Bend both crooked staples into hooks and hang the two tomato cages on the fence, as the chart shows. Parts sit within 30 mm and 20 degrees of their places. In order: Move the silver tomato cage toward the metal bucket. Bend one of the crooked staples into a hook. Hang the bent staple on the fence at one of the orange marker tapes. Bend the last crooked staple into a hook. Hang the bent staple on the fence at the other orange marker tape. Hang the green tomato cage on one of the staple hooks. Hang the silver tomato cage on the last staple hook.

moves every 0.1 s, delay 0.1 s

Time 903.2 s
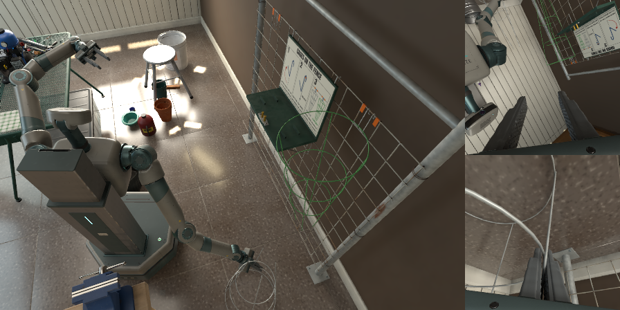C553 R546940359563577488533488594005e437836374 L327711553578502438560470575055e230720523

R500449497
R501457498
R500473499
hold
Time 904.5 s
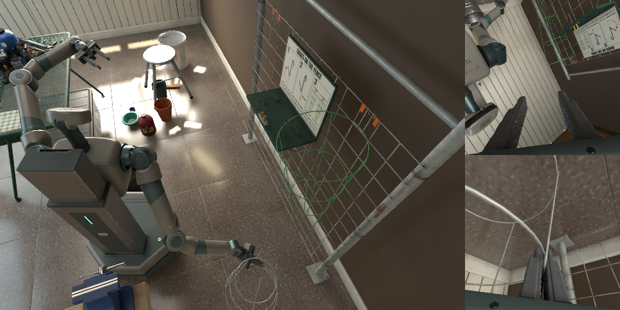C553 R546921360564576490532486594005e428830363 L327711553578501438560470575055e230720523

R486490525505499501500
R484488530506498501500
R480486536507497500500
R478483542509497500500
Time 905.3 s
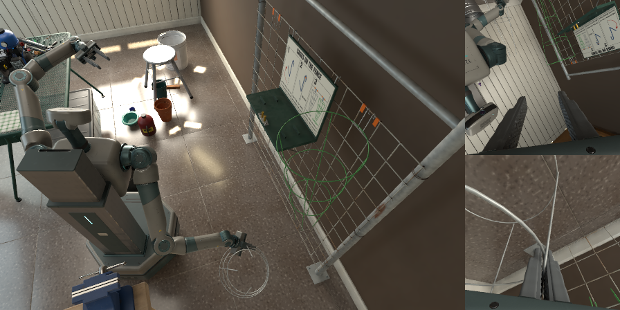C553 R533913384564576509528466590005e413831358 L327711553578501438560470574055e230720523

R465466575519495499500e469503498
R463462579520495499500
R463458582522494498500
R464456583522495497500
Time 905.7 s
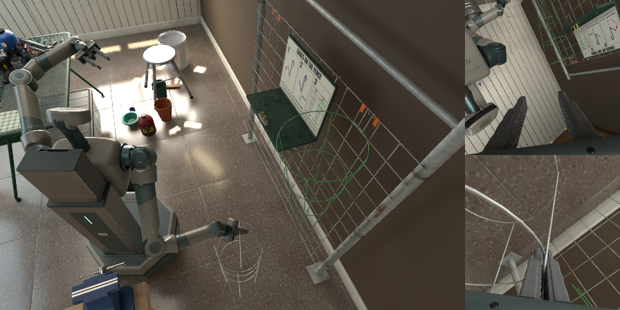C553 R521902408564571529524446581005e403832357 L327711553578501438560470574055e230720523

R465453583523495497500
R466450583524495497500
R468447582525494496500
R469446581526494496500
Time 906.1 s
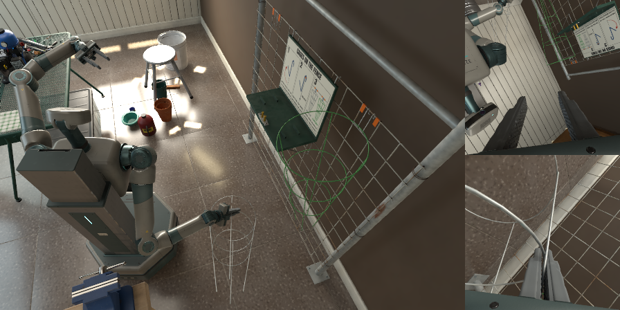C553 R509887436564557551519424562005e393836360 L327711553578501438560470575055e230720523

R471443580526495496500
R472440580526496496500
R474438578526496495500
R476436576527496494500
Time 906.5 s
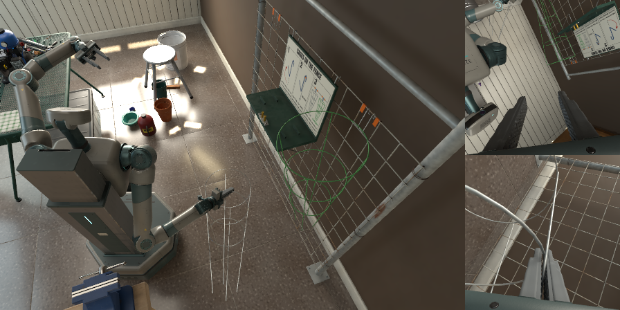C553 R498869463563534570512407535005e387842367 L327711553578501438560470574055e230720523

R478434574528496494500
R480431572529497494500
R482429570529497494500
R484428568529498494500
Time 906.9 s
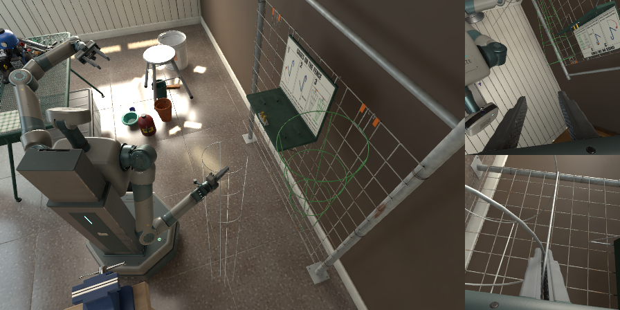C553 R491850486562507578506400505005e385851380 L327711553578501438560470574055e230720523

R486426566530498494500
R488424563530499494500
R491422561531500494500
R493422558531500494500
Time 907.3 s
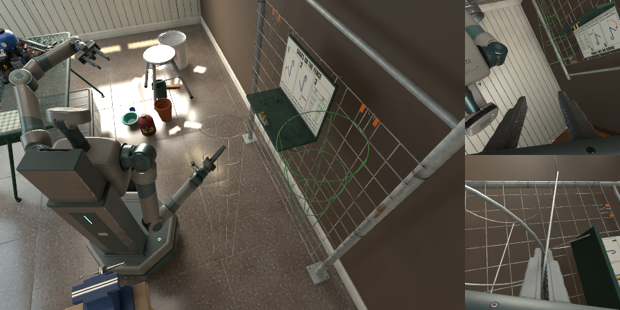C553 R485822512561470574499407463005e389861400 L327711553578501438560470575055e229720523

R495420556531500494500
R496420554531500494500
R498419552532501494500
R500418550532502494500
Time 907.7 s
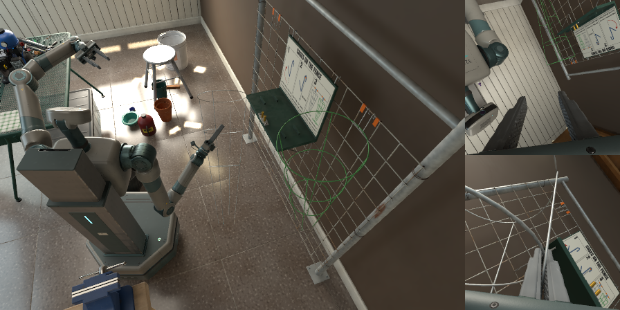C553 R483795532559441555493429430005e401866428 L327711553578501438560470575055e229720523

R503419547532502495500
R504421543531502496500
R506425538530502496500
R506430534528502497500
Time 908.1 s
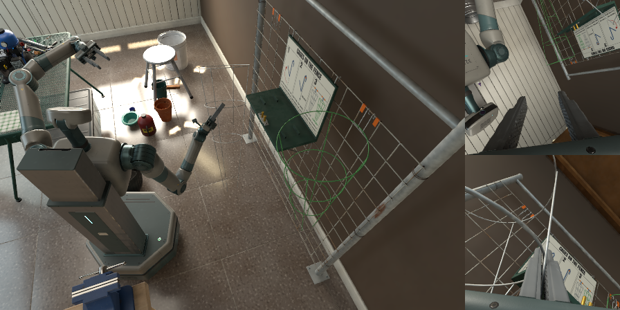C553 R484769548557422525487461409005e414861463 L327711553578501438560470575055e229720523

R507437529526502498500
R506443525523501498500
R506451520520501498500
R506457516517501498500
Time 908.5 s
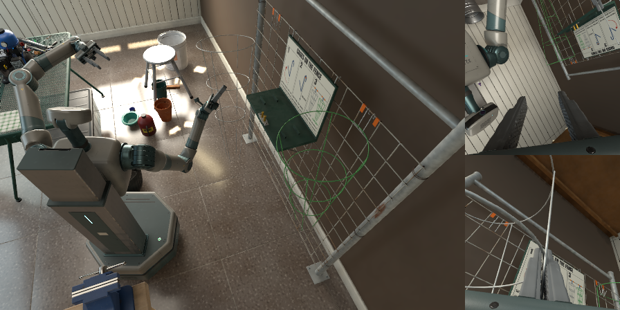C553 R486748559556417497483491402006e421846493 L327711553578501438560470575055e229720523

R505464513514501499500
R504469511512501500500
R503476508510500500500
R502482505508500500500
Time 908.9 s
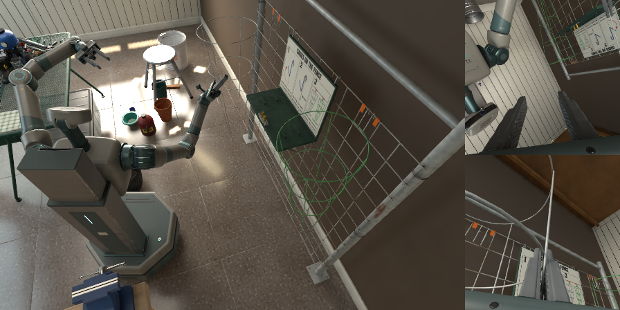C553 R488735565555418482481509402006e424832508 L327711553578501438560470575055e229720523

R501488502
hold
R499496499503500499500
R499497498504500498500
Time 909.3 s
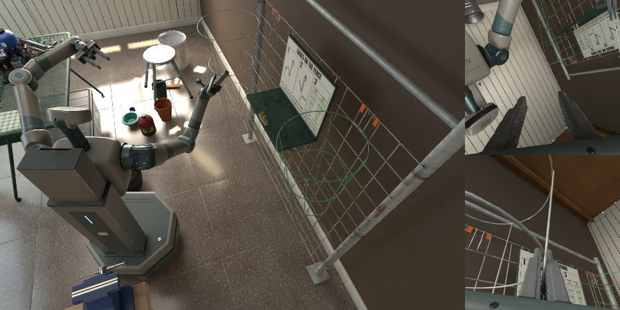C553 R489731567555420477480514403006e424827513 L327711553578501438560470575055e229720523

R499497498505500498500
hold
hold
hold
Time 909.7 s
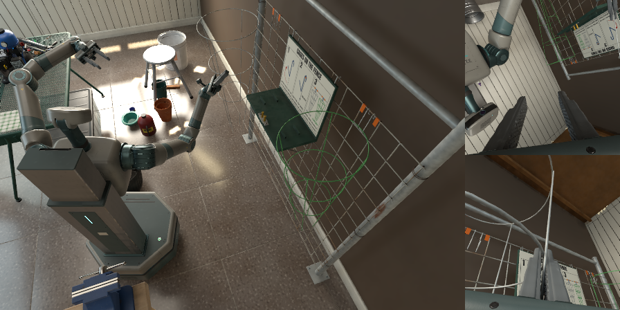C553 R489731567554420475481517403006e425825514 L327711553578501438560470575055e229720523

R505497496503500499500
R513497494
R523497491503499499500
R530498489503498499500
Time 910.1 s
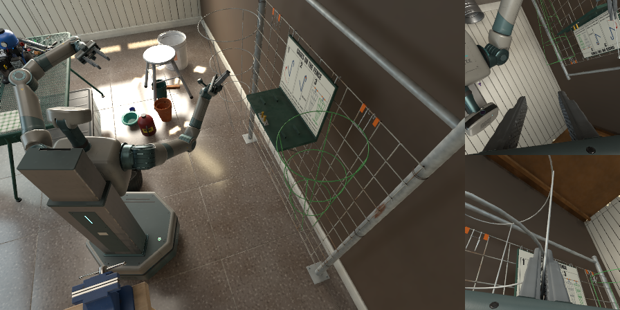C553 R491731566554420475481517403006e426825514 L327711553578501438560470575055e229720523

R534498488502498499500
R535497488503498498500
R534498490
R532498493502498499500
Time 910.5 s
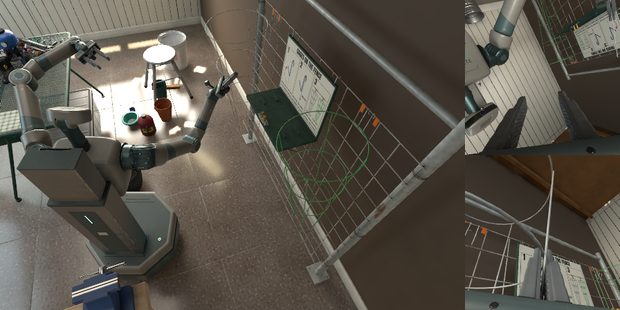C553 R503732564554419476483518403006e433824511 L327711553578501438560470575055e229720523

R528499498
R524499502
R518500503
R513500502
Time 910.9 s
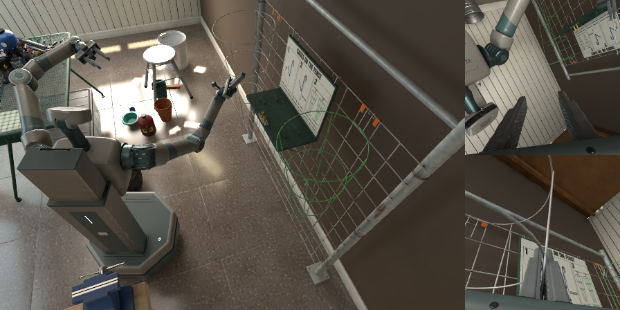C553 R512732564554419476484518403006e439821510 L327711553578501438560470575055e229720523

R507502501502500499500
R503506500
R501513499503500499500
R501519498
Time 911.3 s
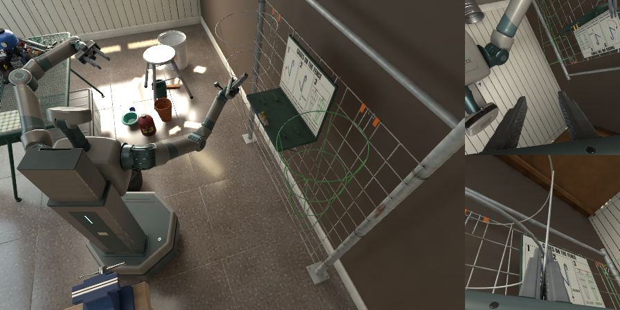C553 R516735565554419476484518403006e442818511 L327711553578501438560470575055e229720523

R501521499503500499500
R502519499
R503516499503500497500
R503513498
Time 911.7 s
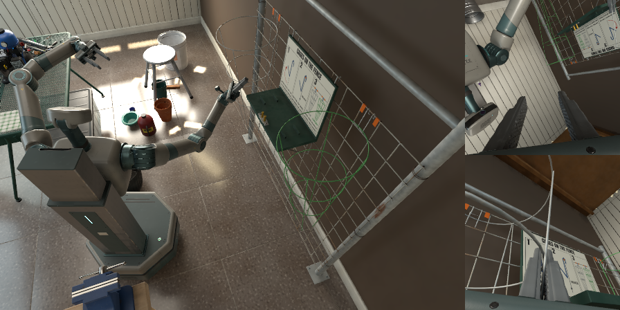C553 R517742566553419475484519403006e442819510 L327711553578501438560470575055e229720523

R502509498503500497500
R502506499
hold
R499500498500500500540
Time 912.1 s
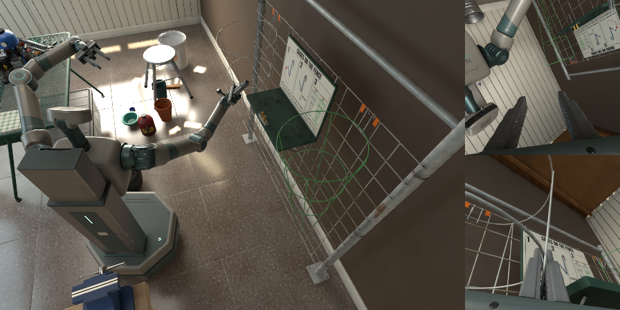C553 R518747566551418475485520403006e443819509 L327711553578501438560470575055e229720523

hold
hold
hold
R499501500
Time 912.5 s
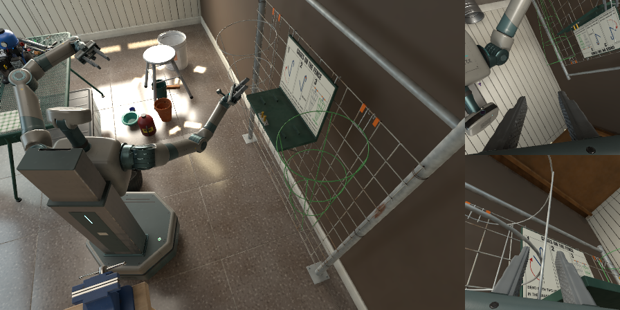C553 R518747566551418475485520403046e443819509 L327711553578501438560470575055e229720523

R495505501
R491511503
R485521506
R481529508
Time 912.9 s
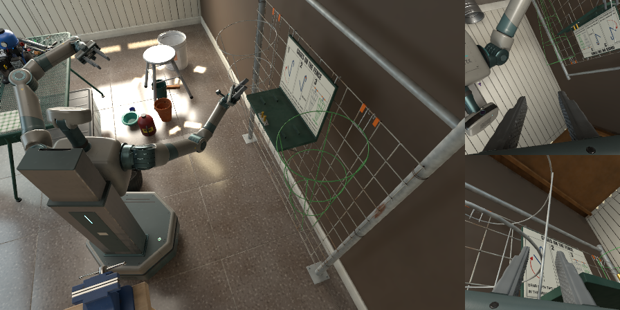C553 R516750566551418475485520403046e443819509 L327711553578501438560470575055e229720523

R477535510
R474539512
R471544513
R469547514
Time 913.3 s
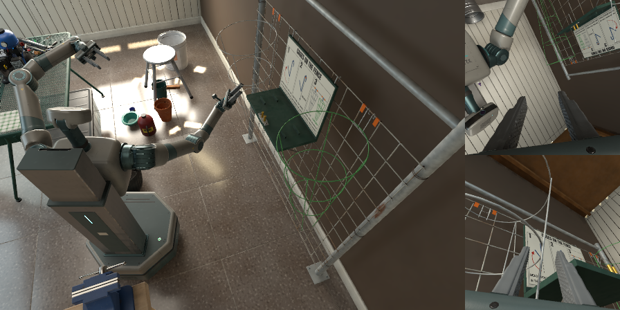C553 R509762570551418475485520403046e438822510 L327711553578501438560470575055e229720523

R472543513
R477533510
R485519505
R492508501501500500500
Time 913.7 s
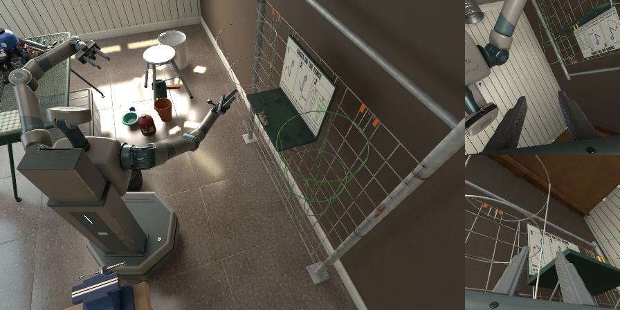C553 R500776575551418475485520403046e432822513 L327711553578501438560470575055e229720523

hold
hold
hold
R500498499
hold
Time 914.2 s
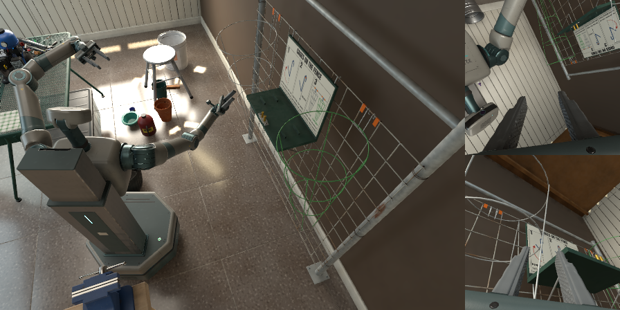C553 R499778575551418475485521403046e431821514 L327711553578501438560470574055e229720523

hold
hold
hold
hold
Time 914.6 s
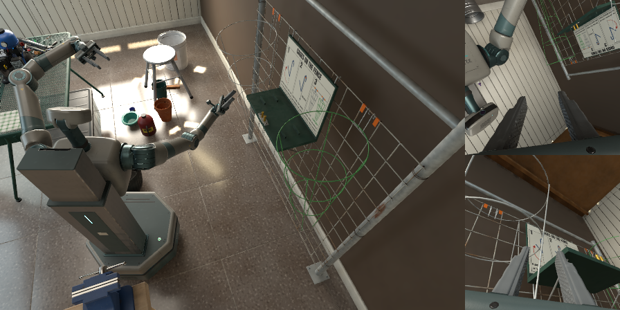C553 R499778575551418475485521403046e431821515 L327711553578501438560470575055e229720523

hold
hold
hold
hold
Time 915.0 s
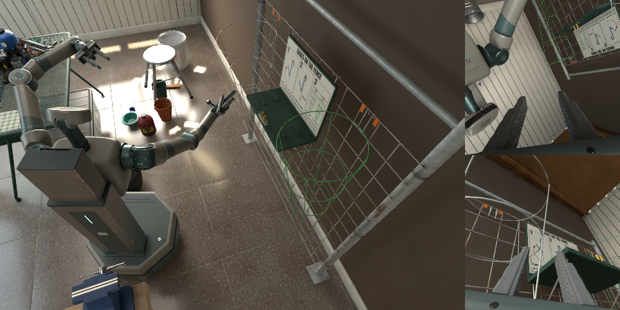C553 R499778575551418475485520403046e431821515 L327711553578501438560470575055e229720523

done
